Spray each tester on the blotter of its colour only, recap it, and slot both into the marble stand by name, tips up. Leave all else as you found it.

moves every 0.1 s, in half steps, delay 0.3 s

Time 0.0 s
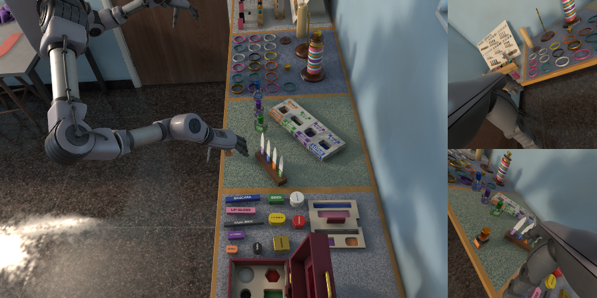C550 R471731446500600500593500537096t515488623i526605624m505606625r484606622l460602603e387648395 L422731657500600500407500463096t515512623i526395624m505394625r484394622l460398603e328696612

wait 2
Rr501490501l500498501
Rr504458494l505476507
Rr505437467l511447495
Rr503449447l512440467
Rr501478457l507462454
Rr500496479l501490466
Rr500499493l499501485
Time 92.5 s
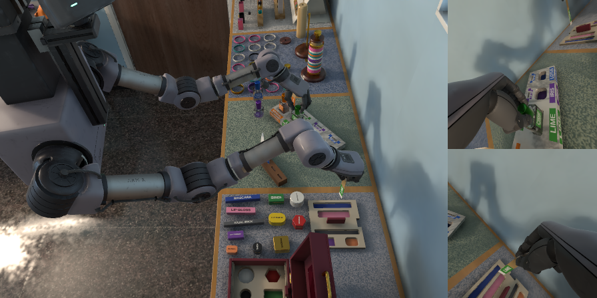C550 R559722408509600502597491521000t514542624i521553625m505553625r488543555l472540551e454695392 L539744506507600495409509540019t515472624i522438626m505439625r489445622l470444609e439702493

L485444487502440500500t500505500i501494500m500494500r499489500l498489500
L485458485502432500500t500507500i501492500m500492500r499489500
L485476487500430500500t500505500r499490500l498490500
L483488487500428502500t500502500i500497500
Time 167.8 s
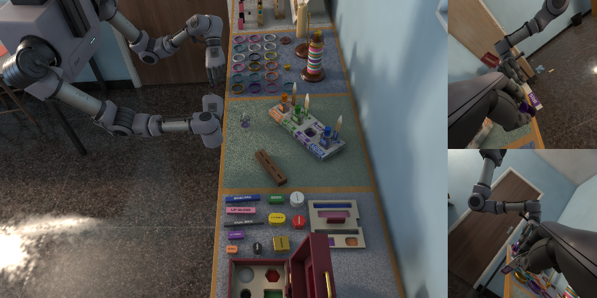C550 R454745523499564577499423564000t515542624i521553626m505553625r488542556l472540551e380719479 L457740553500599487499513599013t515469625i522438626m505443626r489447622l470446610e387727596

L504498494 B530468500
B538459500
B542454500
B542454500
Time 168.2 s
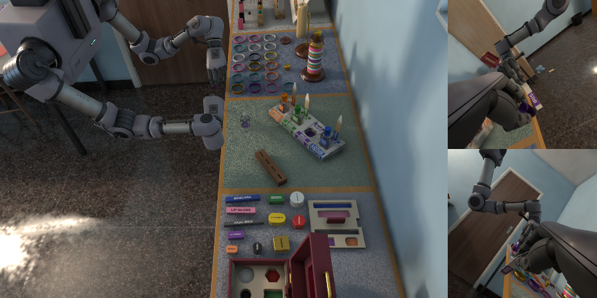C550 R457745518499564577500423564000t515542624i521553626m505553625r488542556l472540551e384719471 L460740547500599487499513599013t515469625i522438626m505443626r489447622l470446610e392727588

B541455500
Ri499491496m500495498r500501500l500501500 B536461500
B528470500
B519480500
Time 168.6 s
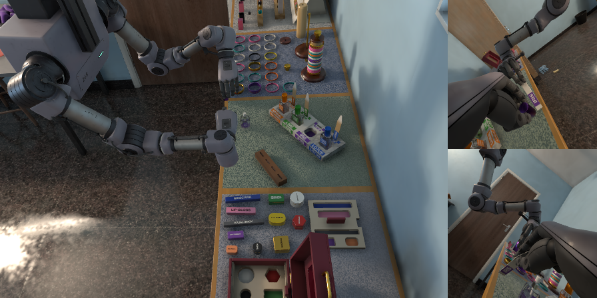C550 R470745495499564577500423564000t515542624i521553626m505553625r488542556l472540551e397719449 L473740525501599487499513599013t515469625i522438626m505443626r489447622l470446610e405727566

hold
hold
hold
hold
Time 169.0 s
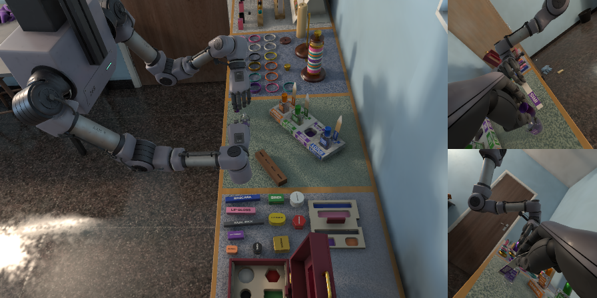C550 R479744481499564577499423564000t515542624i521553625m505553625r488543556l472541551e404719438 L482740511501599486499514599013t515469625i522438626m505443626r489447622l470446610e412727555

L502500496498500500500
R502498498
hold
hold
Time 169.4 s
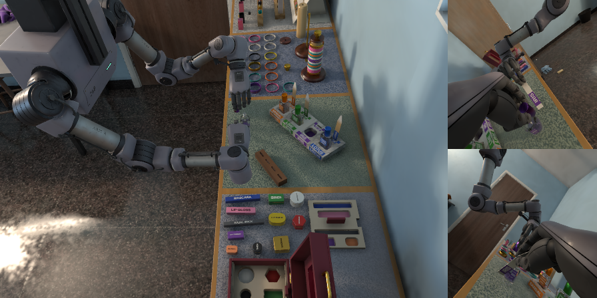C550 R478745482499564577500423564000t515542624i521553625m505553625r488543556l472541551e403719438 L481740512500599486499514599013t515469625i522438626m505443626r489447622l470446610e411727556

hold
R512496497 L500512496
R524492494 L498522494
R541494491 L498528494
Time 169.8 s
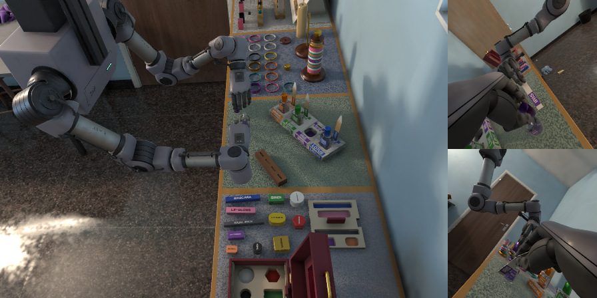C550 R478744482499564577500423564000t515542624i521553625m505553625r488543556l472541551e404719438 L481740512500599486499514599013t515469625i522438626m505443626r489447622l470446610e411727556

R550502492 L500524496
R538510499 L500520500
R519514507 L500516500
R503512508 L498516502502500502500
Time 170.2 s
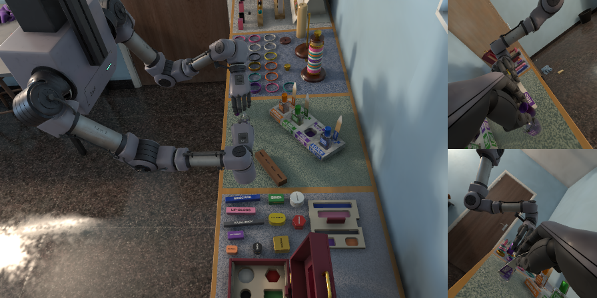C550 R482744481499564577499423564000t515542624i521553625m505553625r488543556l472541551e408716436 L481744511500599486499514599013t515469625i522438626m505443626r489447622l470446610e410727554

R500506506 L496516502
L496518504502500504500t504483495m500501499
R498502500 L494518504t504481494i499517493
Lt504478493i498519493m500502499r500499501
